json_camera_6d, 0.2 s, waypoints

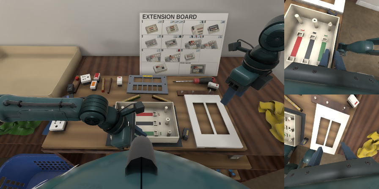R 293 7 450, 1 66 75, 87 -37 32, 60. L 2 152 473, 58 54 61, -1 75 -66, 20. Base. Head 0 49. Camera 505, 0 -66 -75
{"right": {"position": [0.293, 0.007, 0.450], "rotation": [-0.492, -0.652, 0.577, 0.871, -0.374, 0.320], "gripper": 0.060}, "left": {"position": [0.002, 0.152, 0.473], "rotation": [0.814, -0.383, -0.437, -0.006, 0.747, -0.665], "gripper": 0.020}, "base": [0.000, 0.000, 0.000], "head": [-0.004, 0.851]}

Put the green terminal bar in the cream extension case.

{"right": {"position": [0.293, 0.007, 0.450], "rotation": [-0.492, -0.652, 0.577, 0.871, -0.374, 0.320], "gripper": 0.060}, "left": {"position": [0.002, 0.148, 0.469], "rotation": [0.814, -0.383, -0.436, -0.005, 0.747, -0.665], "gripper": 0.020}, "base": [0.000, 0.000, 0.000], "head": [-0.005, 0.851]}
